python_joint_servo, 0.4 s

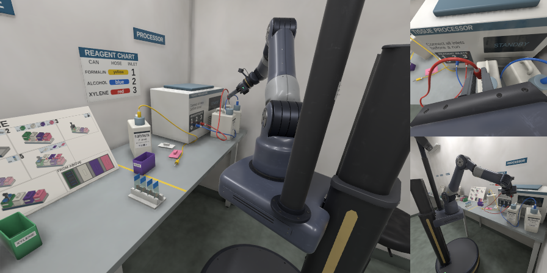R joints 51 46 65 54 65 -106, 559 -354 288, 69 31 -65, 50 -86 12, 15. Torso joints 514. Base. Camera -163 557 447, 66 -66 -35, -69 -72 5
arm.servo_j([0.889, 0.804, 1.132, 0.938, 1.140, -1.855])
arm.gripper.move(0.015)
torso.move(0.514)
base.move(0.000, 0.000, 0.000)

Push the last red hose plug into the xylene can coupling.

arm.servo_j([0.951, 0.890, 1.083, 1.088, 1.163, -1.811])
arm.gripper.move(0.000)
